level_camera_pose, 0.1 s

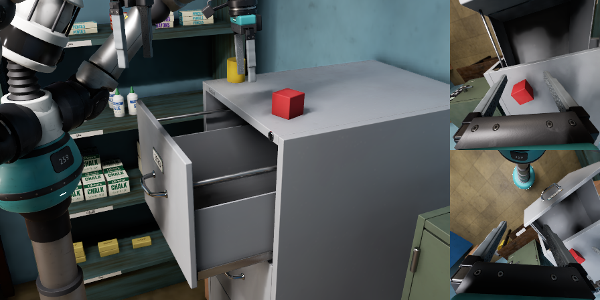R -177 208 891, 0 100 0, 37 0 93, 80. L 49 294 1075, 7 100 -4, -26 6 97, 80. Camera 1837, 0 42 91, 100 1 0
R456552473500600500537500593080 L512573519507600496474506597080

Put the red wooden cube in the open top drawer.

R455552473 L522572518519598502465505594080
